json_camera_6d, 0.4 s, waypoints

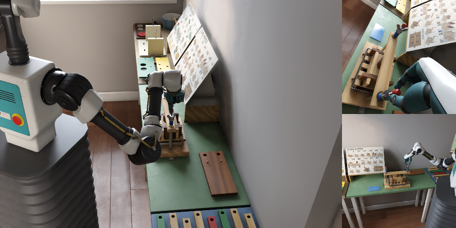R 2 -22 1671, -3 86 50, 14 -50 86, 2, tips 15 34 125, 16 59 125, 7 44 66, -10 42 58, -21 41 53. Base. Camera 1195, 3 -82 -57
{"arm": {"position": [0.002, -0.022, 1.671], "rotation": [-0.990, -0.095, 0.106, 0.139, -0.496, 0.857], "gripper": 0.002, "thumb": [0.015, 0.034, 0.125], "index": [0.016, 0.059, 0.125], "middle": [0.007, 0.044, 0.066], "ring": [-0.010, 0.042, 0.058], "little": [-0.021, 0.041, 0.053]}, "base": [0.000, 0.000, 0.000]}

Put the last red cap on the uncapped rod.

{"arm": {"position": [0.002, -0.022, 1.671], "rotation": [-0.990, -0.092, 0.108, 0.139, -0.468, 0.873], "gripper": 0.000, "thumb": [0.016, 0.041, 0.122], "index": [0.017, 0.053, 0.123], "middle": [0.006, 0.044, 0.065], "ring": [-0.010, 0.043, 0.057], "little": [-0.021, 0.041, 0.053]}, "base": [-0.001, 0.000, 0.000]}
